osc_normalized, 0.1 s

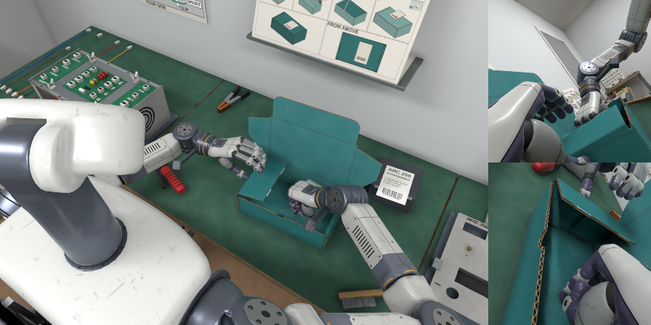R 504 -76 15, 4 13 -99, 24 96 14, 0, tips 21 44 80, 18 46 124, 6 44 75, -10 40 66, -22 38 59. L 494 61 110, 9 -81 -58, -6 57 -82, 62, tips 15 -8 124, 21 -85 125, 4 -84 125, -12 -85 122, -28 -87 109. Base. Camera -25 -306 913, 51 39 -77, 55 -83 -5

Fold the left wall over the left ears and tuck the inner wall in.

[0.000, 0.000, 0.000, 0.000, 0.000, 0.000, 1.00, 0.000, 0.000, 0.000, 0.000, 0.000, 0.000, 0.000, 0.000, 0.000, 0.000, 0.000, 0.000, 0.000, 0.000, 0.000, 0.000, 0.000, 0.000, 0.000, 0.000, 0.000, -0.19, 0.000, 0.000, 0.000, 0.000, 0.000, 0.000, 0.000, 0.010, 0.000, 0.000, 0.007, 0.004, 0.000, 0.000, 0.000, 0.000, 0.000, 0.000]
